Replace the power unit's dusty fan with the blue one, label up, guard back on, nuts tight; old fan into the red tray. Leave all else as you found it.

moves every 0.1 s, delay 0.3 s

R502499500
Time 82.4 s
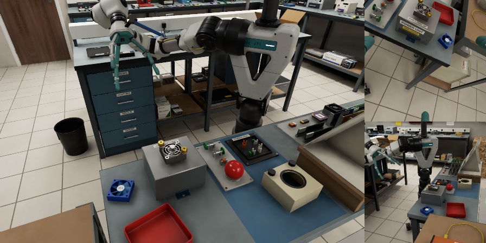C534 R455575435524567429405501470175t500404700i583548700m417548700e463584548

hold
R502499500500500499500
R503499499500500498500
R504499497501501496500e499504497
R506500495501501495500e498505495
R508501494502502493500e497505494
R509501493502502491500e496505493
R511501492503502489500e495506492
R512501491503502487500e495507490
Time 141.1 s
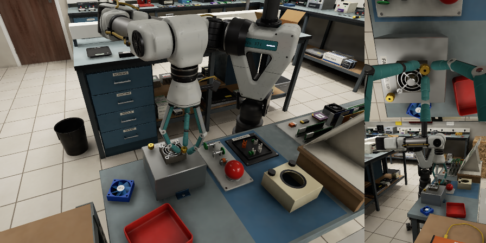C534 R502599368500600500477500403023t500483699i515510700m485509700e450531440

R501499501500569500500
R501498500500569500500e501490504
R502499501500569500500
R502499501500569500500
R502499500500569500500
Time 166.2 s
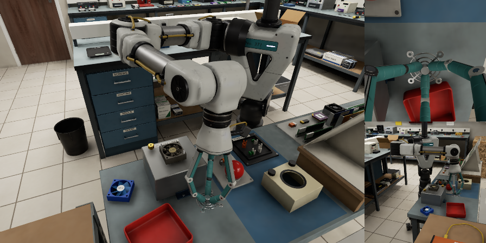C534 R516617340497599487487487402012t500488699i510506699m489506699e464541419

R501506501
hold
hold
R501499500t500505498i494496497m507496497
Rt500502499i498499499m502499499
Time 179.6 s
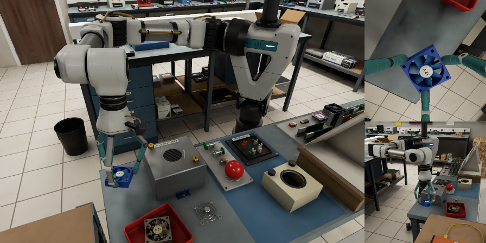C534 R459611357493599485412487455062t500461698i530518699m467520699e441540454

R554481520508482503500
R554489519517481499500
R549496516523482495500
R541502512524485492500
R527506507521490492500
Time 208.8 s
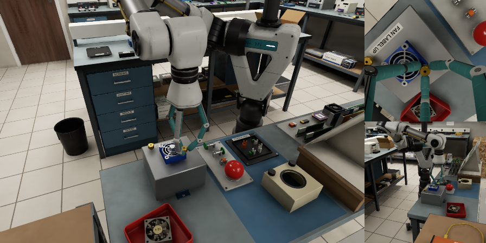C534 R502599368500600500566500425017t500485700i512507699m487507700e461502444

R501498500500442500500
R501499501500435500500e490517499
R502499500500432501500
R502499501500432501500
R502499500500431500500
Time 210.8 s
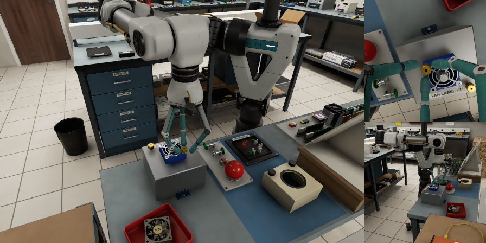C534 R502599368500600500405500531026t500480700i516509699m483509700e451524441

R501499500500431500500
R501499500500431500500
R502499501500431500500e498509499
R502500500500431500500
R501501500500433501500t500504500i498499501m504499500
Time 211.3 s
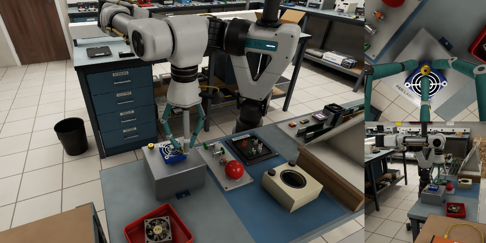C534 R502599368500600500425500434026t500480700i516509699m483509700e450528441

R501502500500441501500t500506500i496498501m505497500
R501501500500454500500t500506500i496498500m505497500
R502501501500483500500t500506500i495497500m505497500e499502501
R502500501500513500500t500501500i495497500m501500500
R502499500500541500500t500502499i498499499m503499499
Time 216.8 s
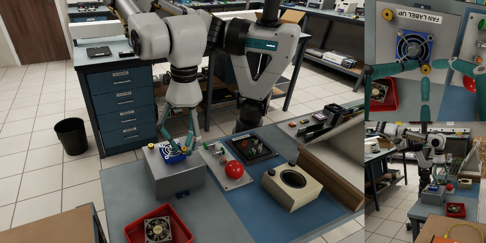C534 R502599368500600500599500513026t500481699i517510699m483510700e457510443

R502499501499431501500
R502499500500431500500
R501499500500432500500
R501499500500432500500e495513499
R502499500500431500500
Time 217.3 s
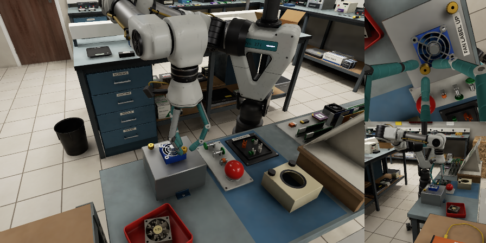C534 R502599368500600500539500592026t500481699i517510699m483510700e454516442

R502499501500431500500
R502499501500431500500
R501499500500432500500e495511501
R502499500500432500500
R502499500499431500500
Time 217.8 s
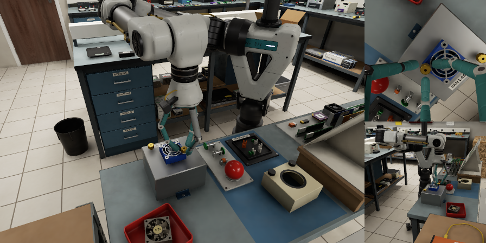C534 R502599368500600500433500574026t500481699i517510699m483510700e452523441

R502499500500431500500e497510499
R501499501500431500500
R501498500500431500500
R501499500500431500500
R501499500500432500500e498509499
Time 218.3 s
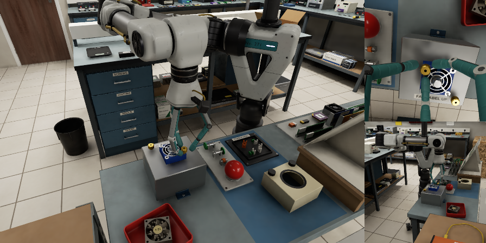C534 R502599368500600500401500490026t500481699i517510699m483510700e451526441

R501499501500432500500
R502499501500432500500
R502501501500433500500t500501501i498499500m502498500
R501502500500440500500t500504501i496498500m504497500e498508500
R501502500500453500500t500504500i496498500m504497500
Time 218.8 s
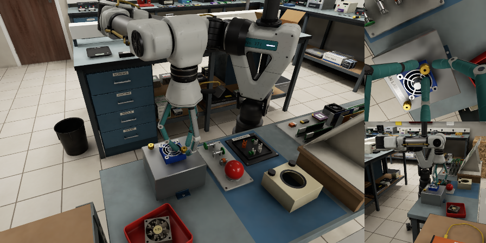C534 R502599368500600500458500409026t500481699i517510699m483510700e450530440

R501500500499483501500t500506500i496498500m504497500
R502499500500514501500t500506500i496497500m504498500
R502499500500541500500t500501500i496497500m501500500
R502499500500557500500t500504498i495497498m505497498e500495502
R502500500500565500500t500510496i489495495m512492495
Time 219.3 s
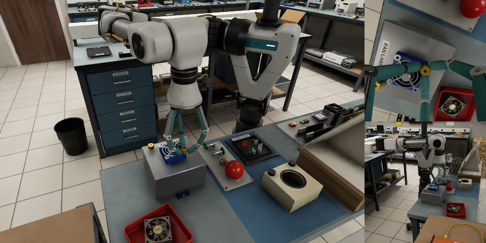C534 R501600368500600500521500402015t500486700i513507700m488507700e450533440

R501499501500568500500t500515494i483492492m518489492
R502499500500569500500i482492493e500492504
R501499500500569500500i483492493m517489492
R501498500500569500500
R501499500500569500500m517488492e500491504
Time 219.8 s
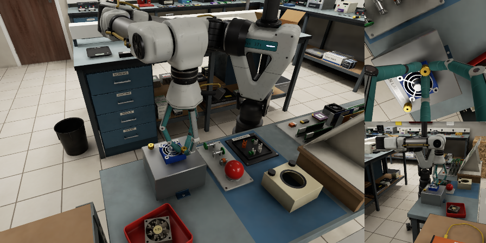C534 R502600368500600500439500421012t500488699i511506699m489507699e450531440

R501498500500569500500
R502498501500568501500
R502498500500568501500
R502499501500569500500e502490503
R501499501500569500500
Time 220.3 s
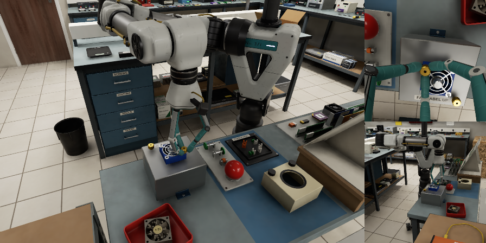C534 R502600368500600500401500513012t500488699i511506699m489506699e451526441

R501498501500569500500
R502498501500569500500
R502498500500569500500e503488503
R502499500500569500500
R502498500500568501500
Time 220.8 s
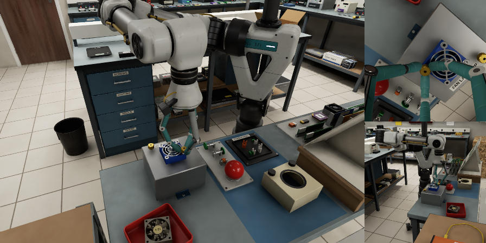C534 R502600368500600500460500592012t500488699i511506699m489506699e452522442

R502499500500568501500
R501498501500569500500
R502498500500569500500e504488503
R501499500500569500500
R502498500500569500500
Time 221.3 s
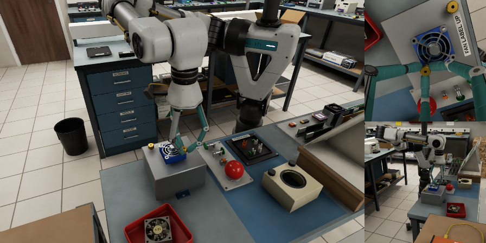C534 R502600368500600500558500581012t500488699i511506699m489506699e454517442

R502498500500569500500e507485502
R501498500500569500500
R502498500500567500500
R502499500500559500500
R501498500500548500500
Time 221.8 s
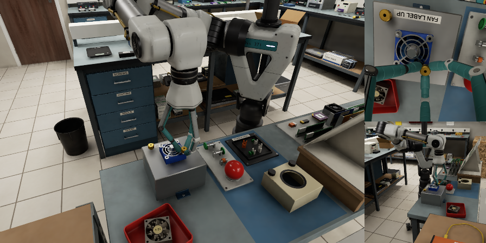C534 R502600368500600500600500491012t500488699i511506699m489506699e456511443

R501498500500531500500
hold
hold
hold
Rt500513496m516488493
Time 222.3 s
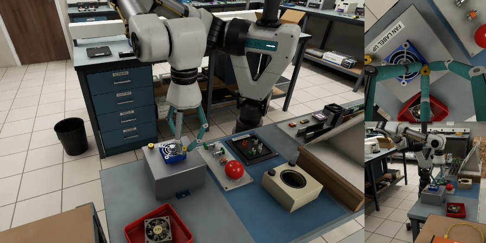C534 R502600368500600500568500426012t500488699i511506699m489506699e459505443

Rt500510497i487494495m512491495
Rt500503499i495498498m504497498
R502497500t500499500i501500500m500501500
Ri501501500m499501500
R502497500500498500500t500499500i501501500m499501500
R501497501500486500500t500498500i502501500m498501500
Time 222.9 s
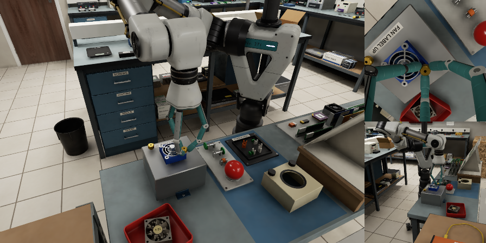C534 R502600368500600500566500425014t500487699i512507699m488506699e459505444

R501497501500472500500t500497500i503502500m497502500
R501498501500454501500e494510500
R502499500500442501500t500498500i502501500m498501500
R502499500500435500500
R501499500500432500500t500499500m499501500
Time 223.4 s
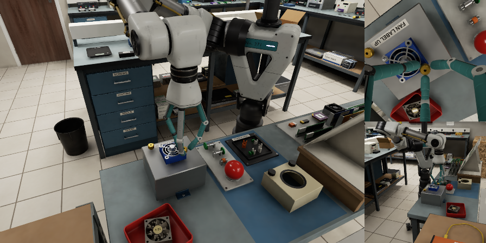C534 R501599368501600500580500440022t500483699i515509699m485508699e459506444

R501499501500432500500e491516500
R501499501500431501500
R502499501500431501500
R502499500500431500500
R502499500500432500500e494513500
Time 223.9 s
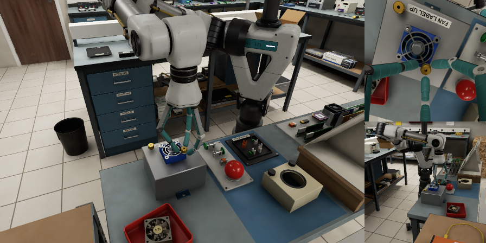C534 R501599368500600500594500533025t500481699i516509699m484510699e455512443

R501499500500432500500
R502499501500431500500
R502499501500431500500
R501499500500431500500e495512500
R501498500500432500500
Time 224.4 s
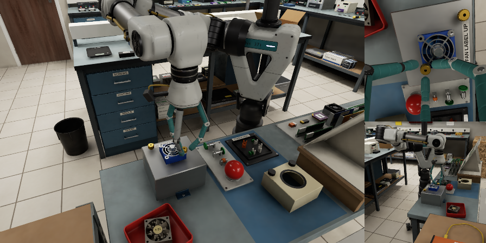C534 R502599368500600500519500598025t500481699i516509699m484510699e453518442

R502499500499431500500
R502499501500431500500
R501499501500431500500e496511500
R501499500500432501500
R502499500500432500500
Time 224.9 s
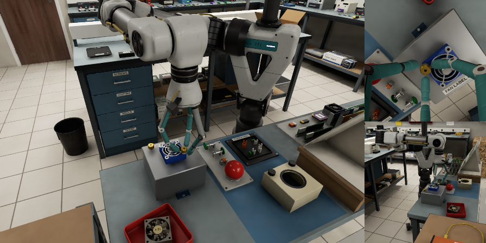C534 R502599368500600500425500566025t500481699i516509699m484510699e452523441

R502500500500431500500
R501499500500431500500e497510500
R501499501500431500500
R502498501500431500500
R502499500500431500500e498507500
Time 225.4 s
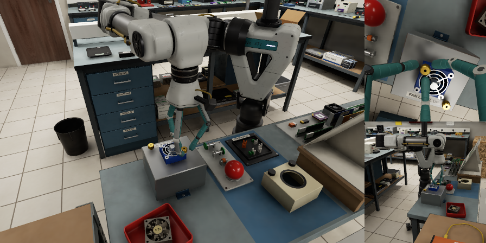C534 R502599368500600500405500470025t500481699i516509699m484510699e450528440

R501500500500432500500
R501500500500433500500t500502500i498499500m502498500
R501501501500441500500t500505500i496498500m504497500
R502501500500454500500i496498500
R502501501500483500500t500505500i496498500m504498500
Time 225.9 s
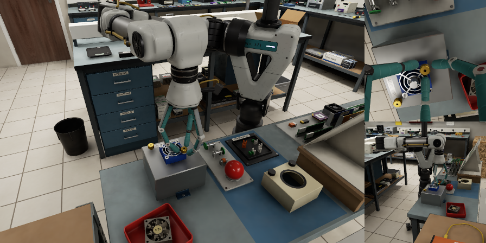C534 R502599368500600500477500403025t500481699i516509699m484510699e450531440

R502500500500512501500t500505500i496498500m504498500
R501500500500539501500t500499500i496497500m501500500e500496502
R501499500500555500500t500504498i494497497m506496497
R501499500500563500500t500512496i486493494m514491494e500493503
R501500501500565500500t500514495i484493493m515490493
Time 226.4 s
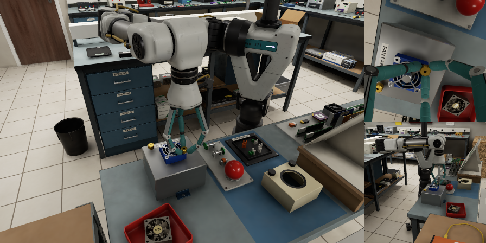C534 R502600368500600500512500401015t500487700i512507700m488507700e449534439

R501499500500566500500t500514495i483492493m516489493
R502499500500566500500t500515495i481490492m517488493e500492504
R501499500500566500500t500516494i479489491m520487491
R502499500500566500500t500517493i478488490m521486490
R501499501500566500500
